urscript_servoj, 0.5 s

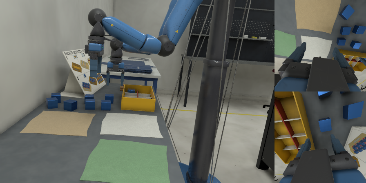R joints -33 14 80 0 -94 -61, 453 26 906, 0 0 -100, 100 7 0, 70. L joints 16 17 96 0 -114 -16, 511 342 1021, 0 0 -100, 0 -100 0, 94. Torso joints 822. Base. Camera 347 1302 1193, -2 -97 -25, -100 0 7
servoj([-0.5762, 0.2477, 1.3960, -0.0032, -1.6448, -1.0651]) # right
rq_move(66) # right
servoj([0.2843, 0.3018, 1.6813, -0.0007, -1.9832, -0.2846]) # left
rq_move(0) # left
set_torso([0.822])
set_base([0.000, 0.000, 0.0000])

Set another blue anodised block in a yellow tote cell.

servoj([-0.5971, 0.3858, 1.0397, 0.0056, -1.4209, -1.0669]) # right
set_base([0.000, 0.000, -0.0001])
